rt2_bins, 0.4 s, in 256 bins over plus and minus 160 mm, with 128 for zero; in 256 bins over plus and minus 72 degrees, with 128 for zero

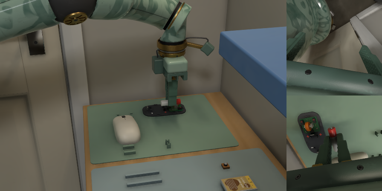R 478 -634 845, -1 0 -100, -88 -47 1, 13. L 18 252 527, 7 0 -100, 32 95 2, 110. Camera -280 -809 1256, 84 28 -46, 30 -95 -2

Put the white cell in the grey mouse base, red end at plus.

0 153 160 116 128 128 123 255 128 128 128 128 128 128 0
